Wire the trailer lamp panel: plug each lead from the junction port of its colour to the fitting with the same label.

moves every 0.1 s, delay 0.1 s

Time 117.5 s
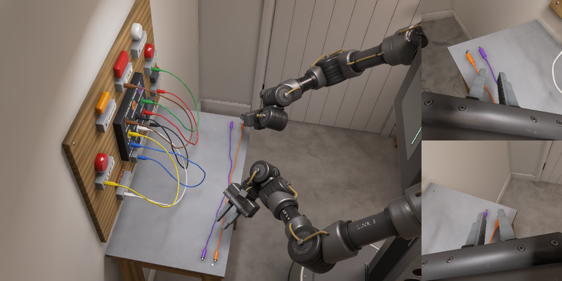C551 R539820534467565569593508537023e612767540 L512821416439565454436495577023e570765371

R497518492501515496500 L495515477498479498500
R497512493500514497500 L495511482499481498500
R498508495500511498500 L496507487499484499500
R498505495500508499500 L497505490499488499500
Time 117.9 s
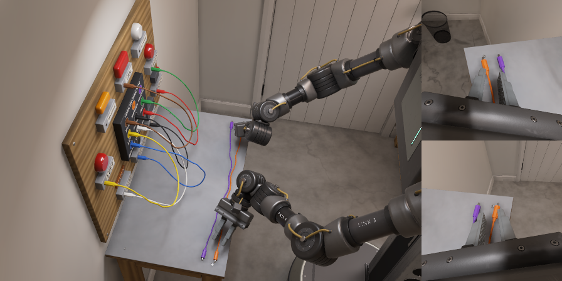C551 R538828531486564575599501517023e604767527 L511828406455565438418499558023e573768377

R499502497500505500500 L498502495499493499500
R500501498500502500500
hold
R500500500
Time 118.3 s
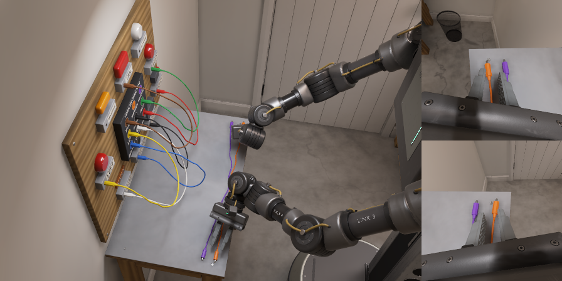C551 R537829530493564576600500509023e601766522 L510829403464565433412500548023e573768382

L500500500
R501501505 L499502496
R502504514 L498505490500500501500
R503509519 L497509487
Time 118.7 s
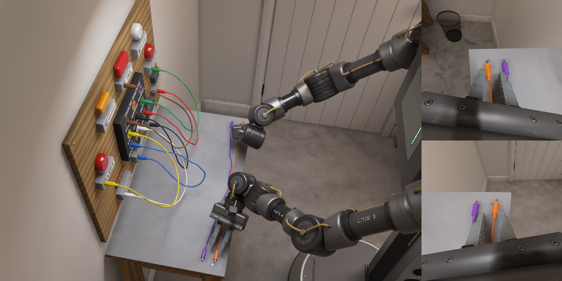C551 R537830531493564576600500509023e601766522 L510830403464564433412500548023e573768382

R502514516 L498514490
R501514508 L499514494
R500510503 L500511498e505503509
R500505500
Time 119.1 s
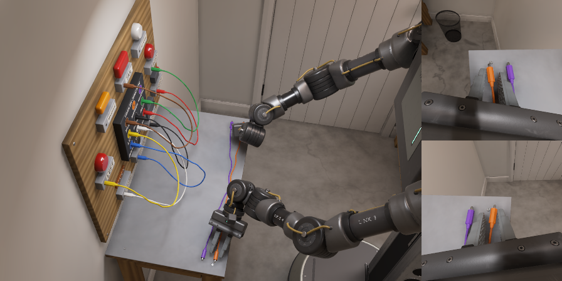C551 R538834536493564576600500509023e601765525 L509834399463564433412500548023e574769381

hold
hold
hold
R500501499499500500492 L500503500500499500492
hold
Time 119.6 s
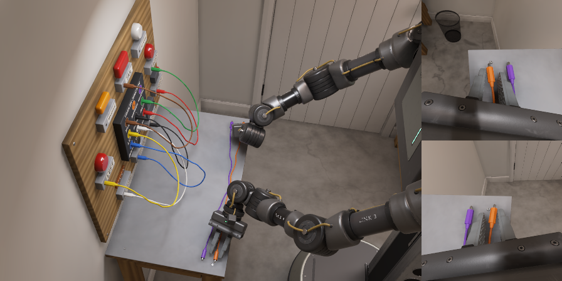C551 R538835536493564577600500509023e600765524 L509835399463564432412500548023e575769383

hold
hold
hold
hold
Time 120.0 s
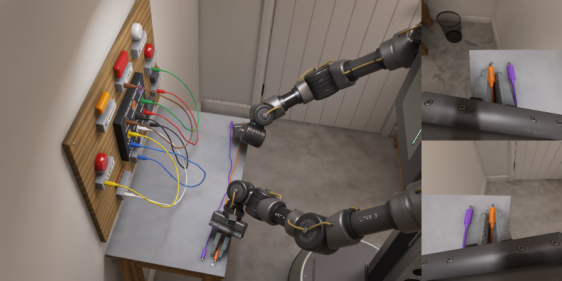C551 R538835536493564576600500509015e600765524 L509835399464563432412500547015e575769384

R499501500500500500485 L499503500501501500485
hold
hold
hold
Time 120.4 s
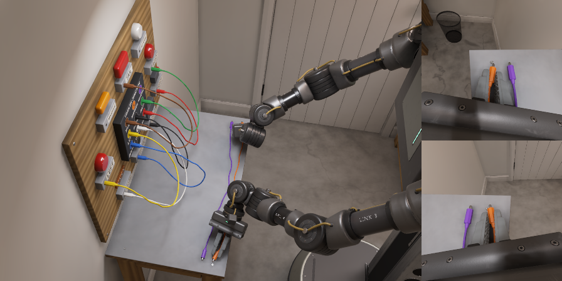C551 R538835536493564576600500509011e600765524 L509835399463563432412500547011e575769383

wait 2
R499492496500499500500 L500493503501502500500
R499484491500497501500 L502485506501504500500
R499481485499492502500 L503482506502508501500
R501485482499488503500 L505487505502512502500
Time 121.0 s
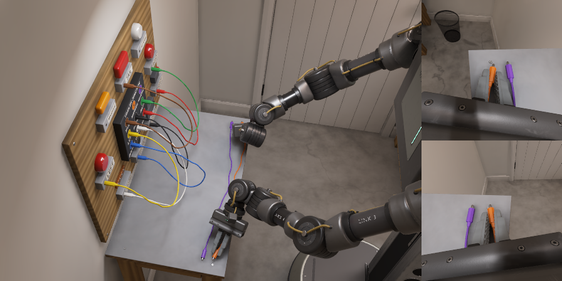C551 R538832535492565576599501511011e602766525 L509832400462564433413499549011e574769380

R501489479499484505500 L505491504503516503500
R499492478499482505500 L505494505503518503500
R498495477498482505500 L504496504503519503500
R498495477498482505500 L504497504503519503500
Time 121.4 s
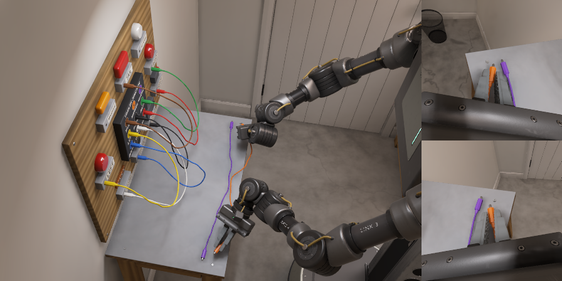C551 R538828527474565572595506529011e606767531 L511828402448565444424495565011e573768368

R499495478498483505500 L504497504503519503500
R500495480498484504500 L505497504503517503500
R500497484498487503500 L504498504502513502500
R500498487499490502500 L502498503501510502500
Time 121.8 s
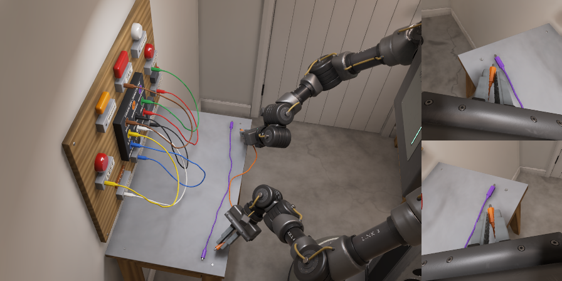C551 R537826519455564562586513550011e606764537 L513827404434564461442489581011e571765357

R499499494499494501500
R499500498 L501500501
R500500500
hold
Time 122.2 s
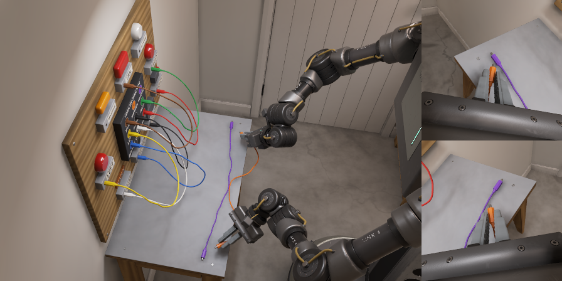C551 R537825516448564556580515558011e605761540 L513827404429563468450488586011e570763353

hold
hold
B501500500
B508500500
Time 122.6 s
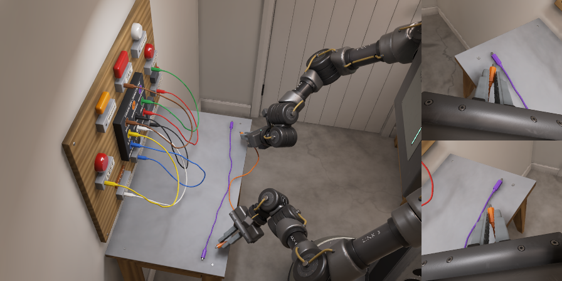C551 R537825515448564556580515557011e605761540 L513827404429563468450488586011e570763354

B519500500
L498501500 B526500500
L495503500500500499500 B521500500
L497502500
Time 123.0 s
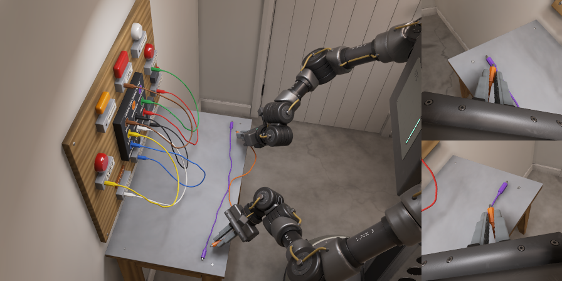C551 R532825517447564556580516557011e598761541 L508826406429563468450487586011e564763355

hold
hold
hold
hold
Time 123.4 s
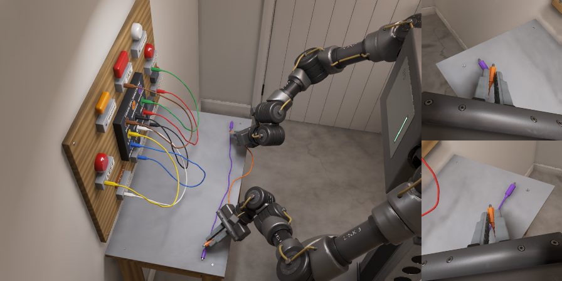C551 R527826517448564556581515557011e596761541 L504827406430564468450488586011e561763355

hold
hold
hold
hold
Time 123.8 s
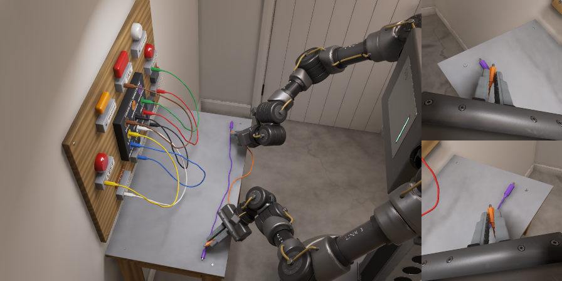C551 R528825517448564556580515557011e596761542 L504827406430564468450488586011e562763355

hold
hold
hold
R496489499498499502500 L495494504503503501500
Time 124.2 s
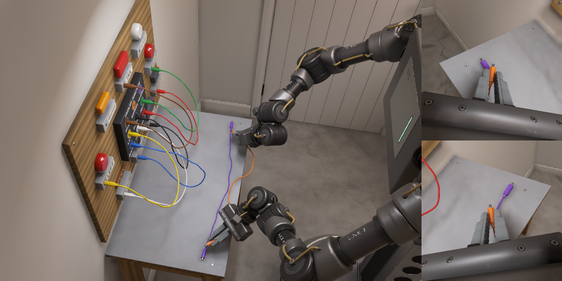C551 R529825517448564556580515557011e596761541 L505827406430563468450488586011e562763355

R495475497496497505500 L493486508506507502500
R493461495493495508500 L489478512510511502500
R491455494492494509500 L487475515512514502500
R488450494491494510500 L484472516513515503500
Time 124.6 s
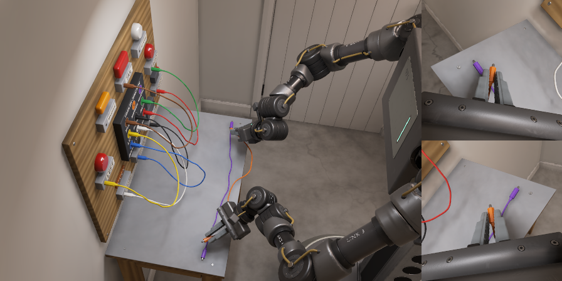C551 R527820516444564553578520559011e597760546 L503824408427564475455483587011e561761351

R487449494490494511500 L484472516513515504500
R486447493490494511500 L484470517514516504500
R485445492490493511500 L484467517514516503500
R482445490489492511500 L483462517513516503500
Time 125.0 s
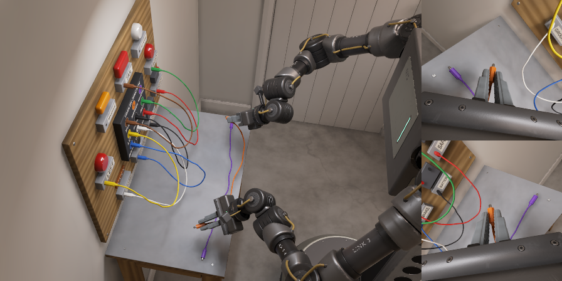C551 R522798514430561538568540561011e599754554 L496812415422563503475464590011e563759342

R478444489488491512500 L482457516512516503500
R473446487486490512500 L481453515510515503500
R469451485486488511500 L480451512508513502500
R466455484486487510500 L480447510506511501500
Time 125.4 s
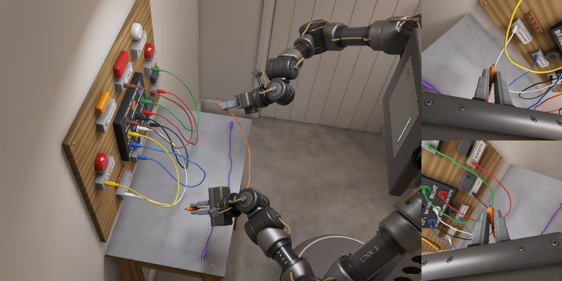C551 R516780510420555524556556561011e596742562 L491799421423558526493451587011e565757335

R464459483486487509500 L480446508504509501500
R461462482485487508500 L480444506502508501500
R459465481485486508500 L481444505500507500500
R458470481486486507500 L480444503498505500500
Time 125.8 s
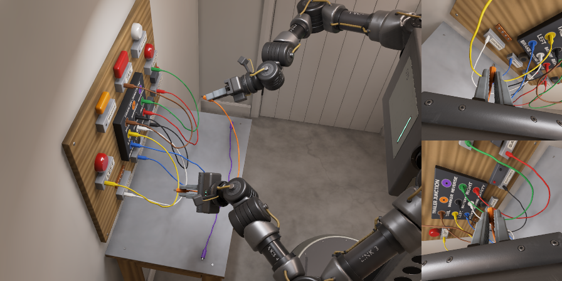C551 R501762503411545498537575555011e592726567 L482776425427553542507445583011e558748334

R457472480487486507500 L479444503497504500500
R457475480487487507500 L478445503497504500500
R458478480488488506500 L477445503497504500500
R459481480489489506500 L475446505498504500500
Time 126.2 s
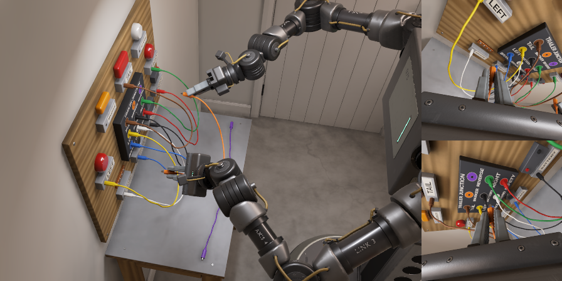C551 R485751496410535475521586546011e588724564 L474755426429554545513447584011e549735338

R460485479490490505500 L472448507498503500500
R461491479492492504500 L467452509498502500500
R463498480494495503500 L464456512
R467505481 L461461514
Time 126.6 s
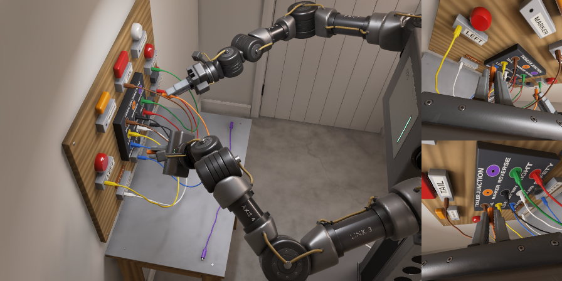C551 R471745489412525460510592537011e581724555 L465737428431556547516449585011e540720346

R472510482 L461467514
R478511485500500500500 L467475512500500501500
R484509488 L475481509
L486489505
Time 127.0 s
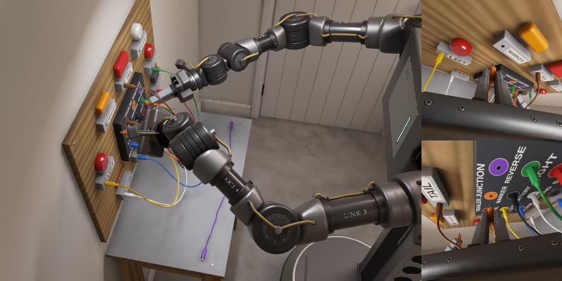C551 R458747481413522456507594534011e574726543 L449722433432556547517450585011e535707358

R497502498
R500500500
hold
hold
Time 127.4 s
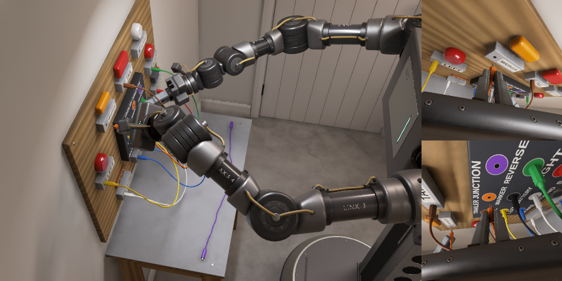C551 R456748480413522456507594534011e572726539 L446720435431556547517450585011e534704362

hold
R498500501 L497500501
R495500503500500499500 L494500502
R493500503 L493500503
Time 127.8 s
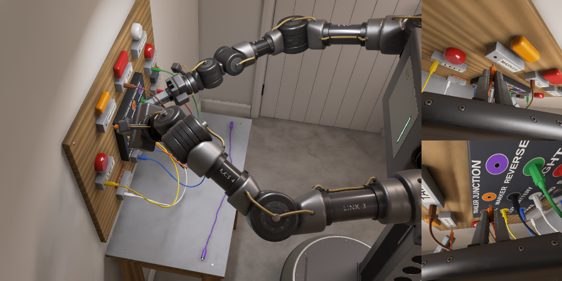C551 R456748480413522456507594534011e572726539 L445720435431556547517450585011e534704362

R492500502 L492500502
R492501501 L492499502
R492500501 L492499501
R492500502500501500500 L493500501
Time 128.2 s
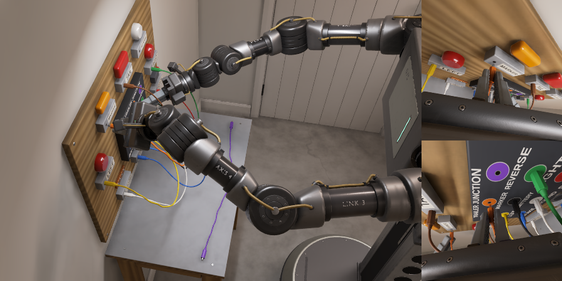C551 R453748481413523456507594534011e571725536 L442720436431556547517450585011e534702365

R492500501 L491500502
R490501502 L489501503
R488501502500501501500 L487501503500499501500
R486501502500502501500 L485502504
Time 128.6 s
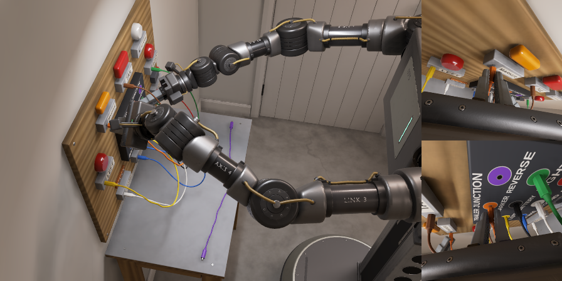C551 R451748481413523456508594534011e569724533 L441720436432556547517450585011e534701368

R485501502 L483502504501499502500
R486501502
L486502503501499502500
hold
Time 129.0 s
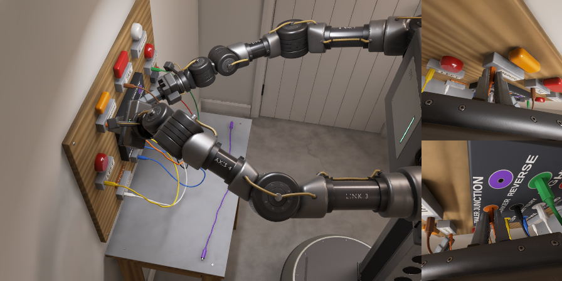C551 R450748481413523457508594534011e568724531 L440720436432556546517450585011e534699370

hold
R492501502499500501500 L491502502
R496501501499500500500 L495501501501500501500
R500501501 L499501500
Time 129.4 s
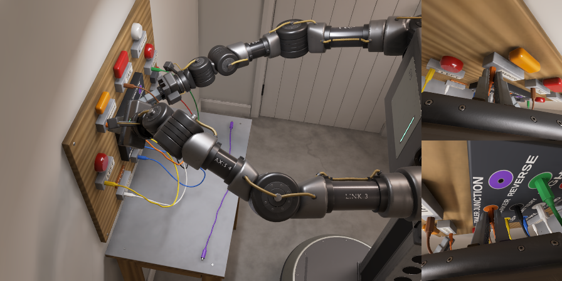C551 R450748481413523457508594534011e568724531 L440720436432556546517451585011e534699370

R503501500500500500500 L502501500
R503501500 L502501500
L502501500
hold
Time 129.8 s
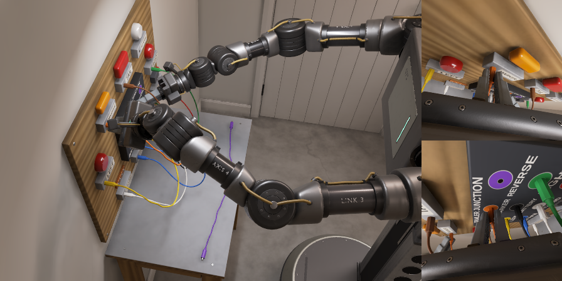C551 R450748481413522456507594534011e569724534 L440720436431555547517450585011e534701367

hold
R501500501 L500501500
R500501501500500499512 L499501501500500499512
R499501501
